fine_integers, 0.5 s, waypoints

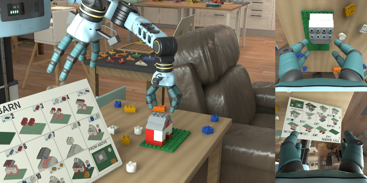R 531 -235 381, -39 -4 -92, 10 -99 0, 112, tips 19 -66 131, 19 66 131, -19 66 131, -19 -66 131. L 528 255 128, 0 0 -100, -99 -10 0, 65, tips 19 41 131, 19 -40 131, -19 -40 131, -19 40 131. Base. Camera 1178 -987 626, -50 81 -30, 85 52 1
53094,-23538,38076,30580,1621,-6239,11170,1858,-6586,13115,1857,6571,13121,-1857,6576,13119,-1857,-6574,13119,52783,25484,12767,-23313,21023,0,6462,1865,4061,13104,1857,-4020,13090,-1857,-3978,13089,-1857,3981,13111,0,0,0

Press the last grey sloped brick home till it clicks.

53157,-23598,38008,30576,1621,-6241,11170,1858,-6583,13116,1857,6567,13123,-1857,6567,13123,-1857,-6567,13123,52849,25609,12686,-23233,21098,45,4263,1865,2892,13104,1857,-2835,13090,-1857,-2876,13088,-1857,2844,13110,39,-14,-1
